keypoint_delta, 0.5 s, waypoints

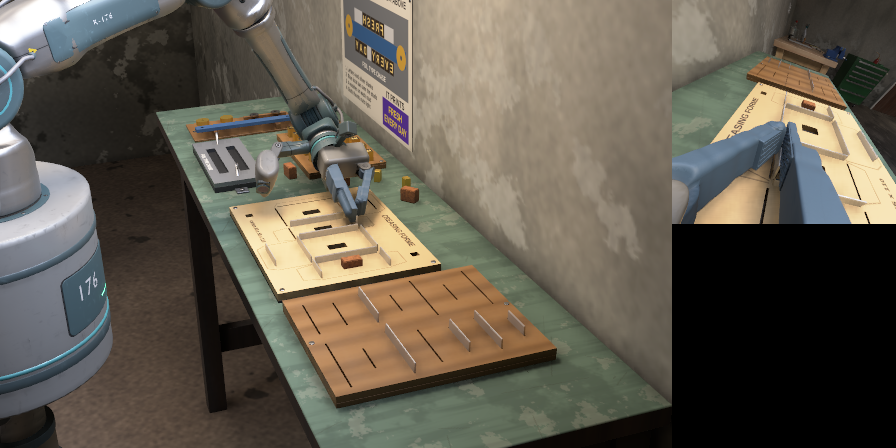R 11 624 1400, 28 36 -89, -95 -3 -31, 1. Base. Camera 651, -1 42 91, 100 3 0

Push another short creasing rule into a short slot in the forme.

R504501499496501499505501502 B500500500
